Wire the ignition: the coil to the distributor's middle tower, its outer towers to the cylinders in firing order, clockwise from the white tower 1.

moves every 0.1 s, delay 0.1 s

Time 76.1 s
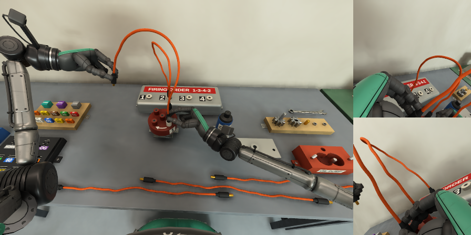C548 R493602335401509506503478597006t523538623i527560627m508559626r490543556l478542551e604586260 L450566349582547467463500407008t515467625i524445626m505443626r490457556l478458550e416591276

R498527499
R499501502499500500500
hold
hold
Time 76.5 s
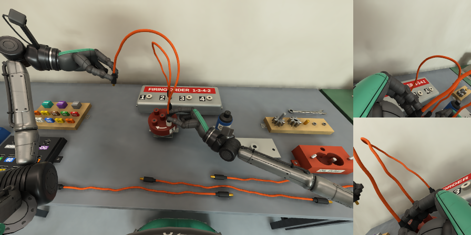C548 R493602336401509506504477597006t524539623i527560627m508559626r490543556l478542551e604586260 L450566349582547467463500407008t515467625i524445626m505443626r490457556l478458550e416591276

R499503501
hold
hold
R500500501500500500500
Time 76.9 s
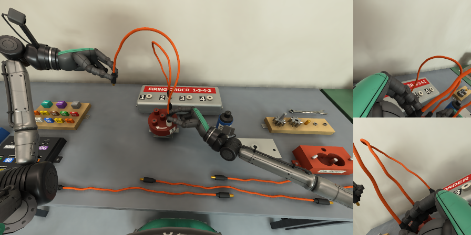C548 R493601335401508506504477597006t523537623i526559627m507557626r490543556l478542551e604586259 L450565349582547467463500407008t515467625i524445626m505443626r490457556l478458550e416591275

hold
hold
hold
R500500500
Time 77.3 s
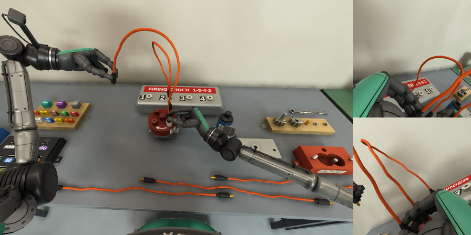C548 R493601335401508506504477597006t522537624i526559627m507557626r490543556l478542551e604586259 L450566349582547467463500407008t515467625i524445626m505443626r490457556l478458550e416591275

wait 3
Rt500540478i493474489m497476486
R499502501t499535482i493475489m498479488r500499501l500500501 L501502503500499499500
R499504501t496518493i496488495m499492495r500500503l501498503 L503504507499497497500
R500505501501500501500t494498499i500505499m500505498r500498508l501498507 L505507513499495495500
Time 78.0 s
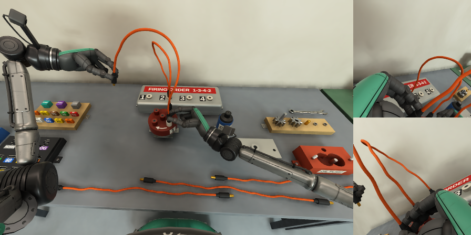C548 R493601335400508506504477597006t522536624i525558627m505556626r490543556l478542551e604586259 L450566350583546468464500407008t515467625i524445626m505443626r490457556l478458550e416591275

R501504502501501501500t493492500i499509499m501509499r500498508l501498507 L506509519498493493500
R506502502501501502500t492490501i499506498m500509500 L507512524498491491500
R512495502t493491501i499504499m500505501r500499503 L509513526498489490500
R521485499501500501500t497496500i500500499l500500501 L510513526498489490500
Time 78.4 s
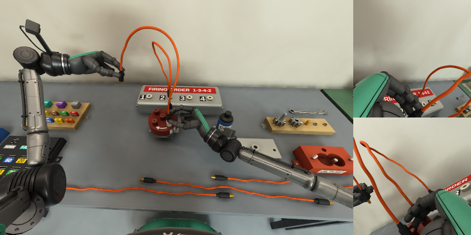C548 R495602335400506507505475597023t515528624i524566625m506566625r490541565l479539559e604585259 L453569358590536475473501404008t515467625i524445626m505443626r490457556l478458550e420593275

R527474498t501500500i500499500 L510513525498489490500
R535465500499501499500t502502500 L510513525498489490500
R540460505497502496500 L510514524498489491500e513506498
R548459512495504493500 L510515522499491492500e507505496
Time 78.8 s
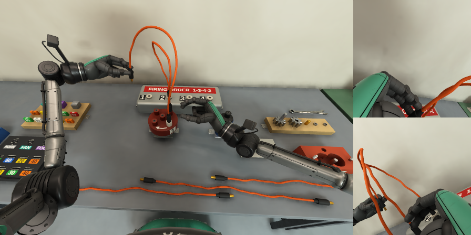C548 R507591336401507508506476597024t515527624i524566625m506566625r490540566l479539559e612577256 L457574369597522489488501401008t515467625i524445626m505443626r490457556l478458550e426596275

R551463517494505490500 L510517517499493494500e505504496
R545472517494505491500 L508516510499495496500e503504495
R534480514495504493500 L506514504e501504495
R528485512495503494500 L504512501500499499500e498503495
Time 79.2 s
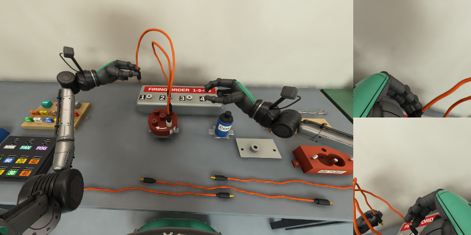C548 R525579343403520513510483598023t515528624i524566625m506566625r490540566l479539559e623560251 L461580375599515497497500400008t515467625i524445626m505443626r490457556l478458550e429597274

R527485512495503494500 L504511501e497502496
R526486512496504495500 L503511501e498502496
R522488510497503496500 L503511500500499500500e501502497
R519489508497502496500 L503509499
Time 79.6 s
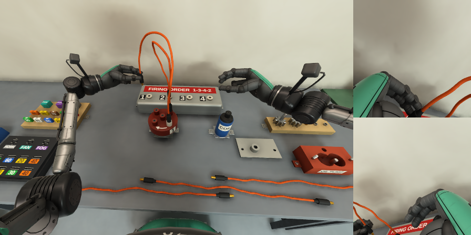C548 R536574348405528516513488598023t515528624i524566625m506566625r490540566l479539559e626547249 L462585376599514497497500400008t515467625i524445626m505443626r490457556l478458550e428598272

R519488508497502496500 L503507499
R519489508497503496500 L503508499
R518489508497503497500 L503508500
R519488509497502496500e498480499 L503510500
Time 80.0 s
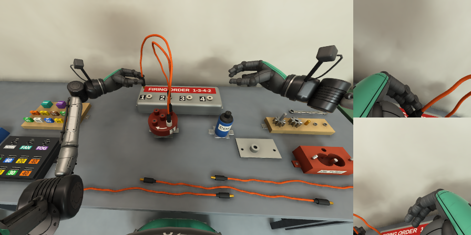C548 R544570351408534518516491598023t515528624i524566625m506566625r490540566l479539559e627538249 L463588376599514498498500400008t515467625i524445626m505443626r490457556l478458550e429599271

R521487510497502495500e499478499 L503510500e498501498
R523488512497503495500e498481500 L504511500e495501497
R517491509497502497500e499488500 L504511500e494501498
Re499495501 L502508499
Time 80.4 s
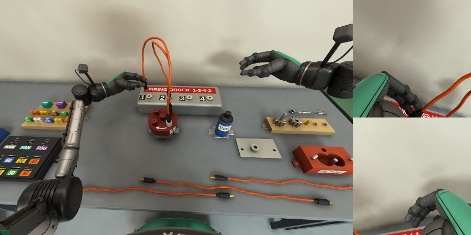C548 R553566356411541520519494598023t515528624i524566625m506566625r490540566l479539559e626530248 L465592376599514498498500400008t515467625i524445626m505443626r490457556l478458550e429599270

R502499501
L500500500
hold
hold
hold
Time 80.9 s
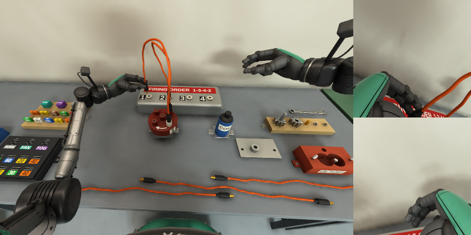C548 R554565356411542519519495598023t515528624i524566625m506566625r490540566l479539559e626528248 L465594376599514498498500400008t515467625i524445626m505443626r490457556l478458550e428600270

L501501500501500500500
L502503500502500500500
L502505500
L502504500502500501500
L502504501502500501500
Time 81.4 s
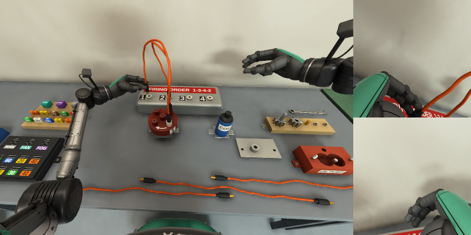C548 R554565356411542519519495598023t515528624i524566625m506566625r490540566l479539559e626528248 L466596376599514498498502400008t515467625i524445626m505443626r490457556l478458550e429600270

L502504501502500501500
L502504501502500500500
L501504500502500500500
L500505500
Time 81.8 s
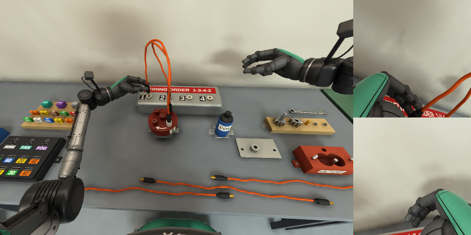C548 R554565356411542519519495598023t515528624i524566625m506566625r490540566l479539559e626528248 L467597376599515498498505400008t515467625i524445626m505443626r490457556l478458550e430600270

L500506500
L500506500
L500505500e496499500
L500505500e495499500
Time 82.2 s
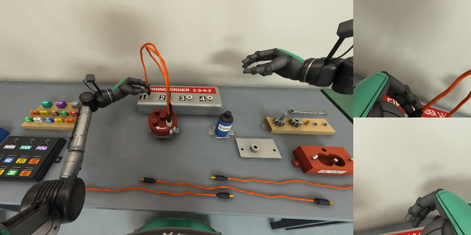C548 R554565356411542519519495598023t515528624i524566625m506566625r490540566l479539559e626528248 L467600376599515499498506400008t515467625i524445626m505443626r490457556l478458550e430600270

L500506499e496500500
L500507499e497500500
L500508499e497500499
L500509500e498500500
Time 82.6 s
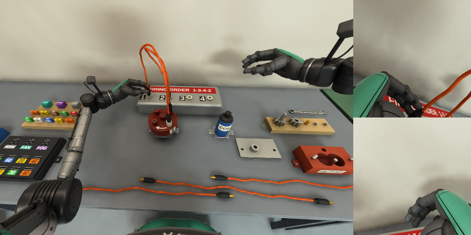C548 R554565356411542519519495598023t515528624i524566625m506566625r490540566l479539559e626528249 L467601377599514499498506400008t515467625i524445626m505443626r490457556l478458550e429600270

L501511500
L501511500
L500500500
hold
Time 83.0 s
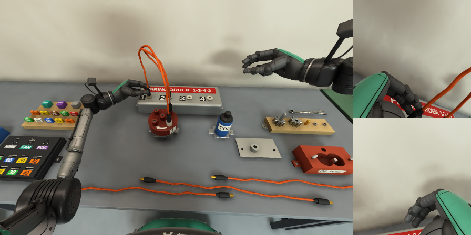C548 R554565356411541519519495598023t515528624i524566625m506566625r490540566l479539559e626528249 L466602377599514499498507400008t516467625i524445626m505443626r490457556l478458550e428600271

hold
hold
hold
hold
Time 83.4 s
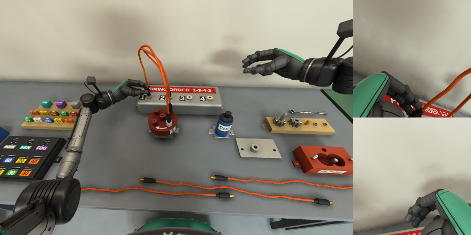C548 R554565356411542519519495598023t515528624i524566625m506566625r490540566l479539559e626528248 L466602377599515499498506400008t515467625i524445626m505443626r490457556l478458550e428600270

L501500499t503472489i497514495l500500501
Lt502481493i498507497m501508495r500502502
Lt500495498i499497499m501499498r500501503l501502505
Lt500503499i500491500m501494499r500501506l501503508
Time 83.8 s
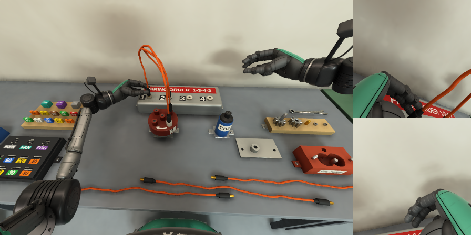C548 R554565356411542519519495598023t515528624i524566625m506566625r490540566l479539559e626528248 L467602376599515499498506400009t515467625i524444626m506442626r490458557l478458551e428600269

Li500492499m500494499r500501505
Lt500504500l500500505
Lt500502500i500499500r500500502l500500504
Lr500500502l500500504
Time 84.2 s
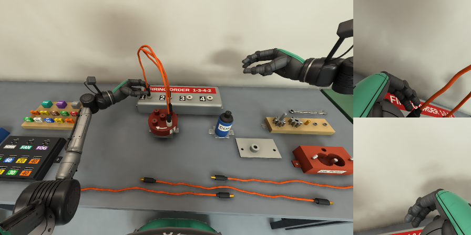C548 R554565356411542519519495598023t515528624i524566625m506566625r490540566l479539559e626528248 L466601376599515499498506400019t515470624i524436625m506436625r490459563l479461559e428600270

Lm500501500r500500502
L501501500500501500500l500499502
L501500500500501503500r500501501
L501499501500500508500
L501497501500499514500l499499500
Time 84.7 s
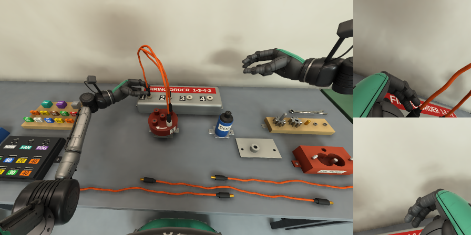C548 R554565356411542519519495598023t515528624i524566625m506566625r490540566l479539559e626528248 L467602376598519498497506400019t515470624i524436626m506436625r490459566l479461562e427599270

L502494500500499520500
L502492499500499525500l500500499
L502492499500500528500l500500499
L503492499499500529500
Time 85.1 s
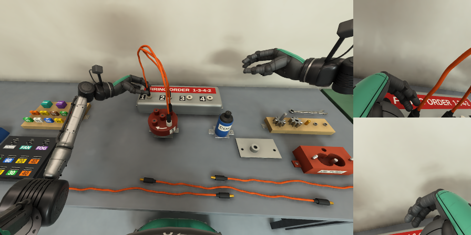C548 R554565356411542519519495598023t515528624i524566625m506566625r490540566l479539559e626528248 L467601376589546499497504400019t515470624i524436626m506437625r490460566l478460561e421598269

L504493499499499529500l500500499
L504493500500499528500
L504494500500499528500
L504494500500499528500
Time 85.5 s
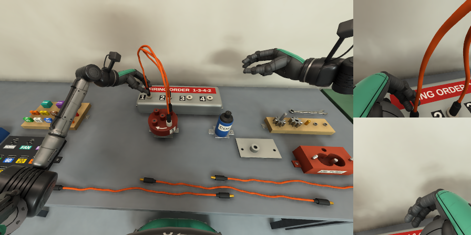C548 R554565356411542519519495598023t515528624i524566625m506566625r490540566l479539559e626528248 L468600376564577499497502400019t515470624i524436626m506437625r490460566l478460560e415592273

L504495499500499527500
L504495499500500523500
L503497499499500516500
L502498500499500510500
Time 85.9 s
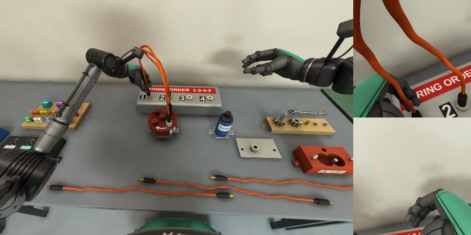C548 R554566356411542519519495598023t515528624i524566625m506566625r490540566l479539559e626528248 L468598376533594500497501400019t515470624i524436626m506437625r490460566l478460560e415586280

L501500500500500505500
hold
hold
L499500499t500497500i500504500m500503500
L498501499t500496500i500505500m500504500
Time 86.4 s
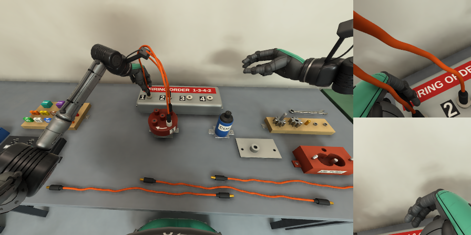C548 R554565356411542519519495598023t515528624i524566625m506566625r490540566l479539559e626528248 L468598376527596499497500400019t515470624i524436626m506437625r490460566l478460560e416584282

Li500505500m500504500
Lt500497500m500504500
Lt500501500m501500500
Lt500495499i499504499m500502499r500500499l501500499
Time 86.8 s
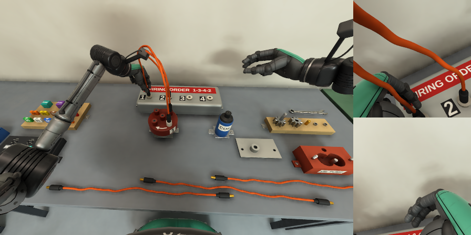C548 R554565356411542519519495598023t515528624i524566625m506566625r490540566l479539559e626528248 L468599375527596499497500400010t515466624i524442626m506441625r490460566l478460560e415584282

Lr500500498l501500498
Lt500493498i499504499m500503499r500500498l500500498
Lm500503499r500499498l500500498
Lt501494498i500503499m500504499r500499498l500500498
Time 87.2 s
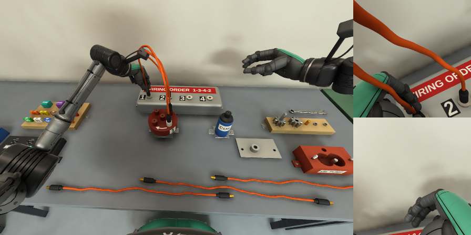C548 R554565356411542519519495598023t515528624i524566625m506566625r490540566l479539559e626528248 L468599375527596499497500400005t515463623i523445625m506442625r490460564l479460558e415584282

Lt501494498m499505498r500499498l500500498
L501500500t501492498i499504499m499506498r500500498l500500498
L502501500t501491497i499504498r499500498l500499498
L502502500t501490497i499505499r499499498l500499498
L502504499t501488496i499505498m500507497r500499498l500499498
